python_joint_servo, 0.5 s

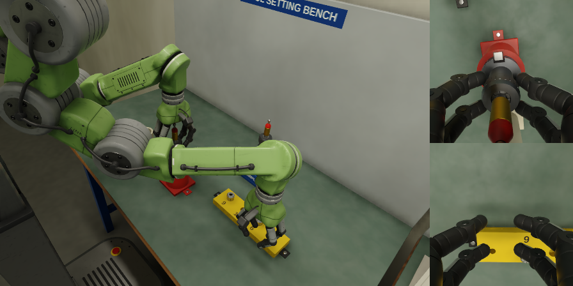R joints 50 -28 71 56 138 122 -2, 316 -481 104, 0 0 -100, 0 100 0, 28, tips 19 -22 147, 18 21 147, -18 22 146, -18 -21 147. L joints -53 -6 49 73 111 158 153, 334 -132 181, 0 0 -100, -98 19 0, 31, tips 18 23 146, 18 -24 147, -18 -24 146, -18 24 146. Torso joints 808. Base. Camera -67 -663 712, 58 53 -62, 70 -71 5
right.servo_j([0.881, -0.497, 1.237, 0.980, 2.412, 2.132, -0.043])
right.gripper.move(0.028)
right.move_thumb(0.019, -0.022, 0.147)
right.move_index(0.018, 0.021, 0.147)
right.move_middle(-0.018, 0.022, 0.146)
right.move_ring(-0.018, -0.021, 0.147)
left.servo_j([-0.917, -0.100, 0.857, 1.275, 1.940, 2.757, 2.666])
left.gripper.move(0.031)
left.move_thumb(0.018, 0.023, 0.146)
left.move_index(0.018, -0.024, 0.147)
left.move_middle(-0.018, -0.024, 0.146)
left.move_ring(-0.018, 0.024, 0.146)
torso.move(0.808)
base.move(0.000, 0.000, 0.000)

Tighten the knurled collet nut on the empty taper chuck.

right.servo_j([0.881, -0.498, 1.237, 0.981, 2.412, 2.132, -0.043])
right.move_thumb(0.019, -0.023, 0.147)
right.move_index(0.018, 0.022, 0.147)
right.move_middle(-0.018, 0.022, 0.147)
right.move_ring(-0.018, -0.021, 0.146)
left.servo_j([-0.915, -0.106, 0.869, 1.267, 1.943, 2.751, 2.626])
left.gripper.move(0.006)
left.move_thumb(0.018, -0.002, 0.135)
left.move_index(0.018, 0.013, 0.129)
left.move_middle(-0.018, 0.012, 0.129)
left.move_ring(-0.018, -0.012, 0.129)
